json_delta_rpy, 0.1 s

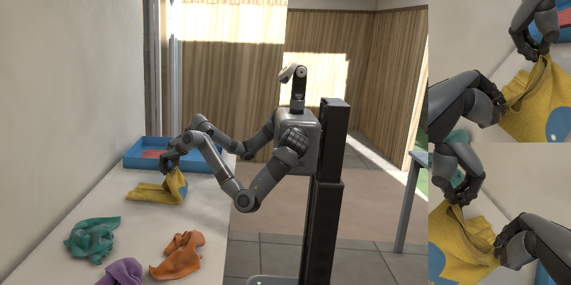R 608 -83 963, 12 4 -99, 93 33 13, 0, tips 16 45 120, 24 57 124, 6 58 124, -13 53 121. L 605 62 960, 12 -4 -99, -92 36 -13, 0, tips 18 -46 120, 25 -59 125, 6 -56 124, -13 -52 121. Base. Camera 281 1627 1605, 7 -95 -30, -100 -9 3

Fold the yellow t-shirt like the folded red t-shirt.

{"right": {"position": {"x": 9.2, "y": -0.7, "z": -3.9}, "rotation": {"roll": 0.0, "pitch": -0.1, "yaw": -0.2}}, "left": {"position": {"x": 8.6, "y": -0.5, "z": -4.1}, "rotation": {"roll": 0.0, "pitch": -0.1, "yaw": 0.2}}}
